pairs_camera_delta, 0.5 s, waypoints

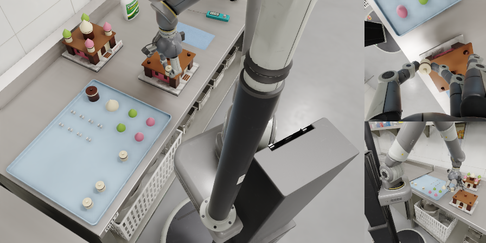R -52 -202 1195, -2 56 83, -51 -71 48, 24, tips 0 -25 175, 30 108 170, 0 22 178, -30 98 175. Base. Camera 1031, 1 -56 -83

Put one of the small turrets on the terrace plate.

position x=+58 y=-89 z=+62 rotation rx=+0.3 ry=+0.2 rz=+0.0 grip=-15 thumb thumb_x=+0 thumb_y=+6 thumb_z=-2 index index_x=+0 index_y=+0 index_z=+0 middle middle_x=+0 middle_y=-11 middle_z=-3 ring ring_x=+0 ring_y=+0 ring_z=+0 | base forward=+0 left=+0 turn_left=+0.0
